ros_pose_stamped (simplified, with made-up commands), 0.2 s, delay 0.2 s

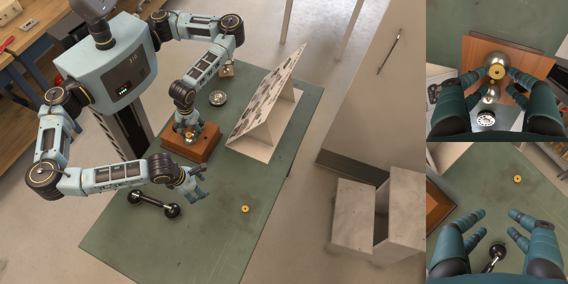R 546 -136 1004, 24 35 -91, 83 -56 0, 36, tips 19 -26 131, 19 26 131, -19 26 131, -19 -27 131. L 356 32 976, 0 0 -100, -91 -42 0, 33, tips 19 24 131, 19 -25 131, -19 -24 131, -19 24 131. Base. Camera 877 -399 1953, -36 39 -85, 78 62 -5
right_pose: {position: {x: 0.5464, y: -0.1364, z: 1.0042}, orientation: {x: -0.864, y: -0.456, z: -0.189, w: 0.101}}
right_gripper: {position: 0.0365}
right_thumb: {thumb_x: 0.0187, thumb_y: -0.0264, thumb_z: 0.1309}
right_index: {index_x: 0.0186, index_y: 0.0263, index_z: 0.1308}
right_middle: {middle_x: -0.0186, middle_y: 0.0263, middle_z: 0.1312}
right_ring: {ring_x: -0.0186, ring_y: -0.0266, ring_z: 0.1308}
left_pose: {position: {x: 0.3556, y: 0.0322, z: 0.9756}, orientation: {x: 0.842, y: -0.540, z: 0.000, w: 0.000}}
left_gripper: {position: 0.0327}
left_thumb: {thumb_x: 0.0186, thumb_y: 0.0241, thumb_z: 0.1313}
left_index: {index_x: 0.0186, index_y: -0.0248, index_z: 0.1312}
left_middle: {middle_x: -0.0186, middle_y: -0.0236, middle_z: 0.1310}
left_ring: {ring_x: -0.0186, ring_y: 0.0240, ring_z: 0.1309}
base: {forward: 0.0000, left: 0.0000, turn_left: 0.000}

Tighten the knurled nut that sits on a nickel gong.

right_pose: {position: {x: 0.5465, y: -0.1363, z: 1.0042}, orientation: {x: -0.864, y: -0.456, z: -0.189, w: 0.101}}
right_gripper: {position: 0.0363}
right_thumb: {thumb_x: 0.0187, thumb_y: -0.0266, thumb_z: 0.1308}
right_index: {index_x: 0.0186, index_y: 0.0262, index_z: 0.1309}
right_middle: {middle_x: -0.0186, middle_y: 0.0267, middle_z: 0.1312}
right_ring: {ring_x: -0.0186, ring_y: -0.0270, ring_z: 0.1309}
left_pose: {position: {x: 0.3443, y: 0.0155, z: 0.9758}, orientation: {x: 1.000, y: -0.007, z: -0.001, w: 0.002}}
left_gripper: {position: 0.0324}
left_thumb: {thumb_x: 0.0186, thumb_y: 0.0246, thumb_z: 0.1309}
left_index: {index_x: 0.0186, index_y: -0.0245, index_z: 0.1312}
left_middle: {middle_x: -0.0186, middle_y: -0.0241, middle_z: 0.1311}
left_ring: {ring_x: -0.0186, ring_y: 0.0240, ring_z: 0.1311}
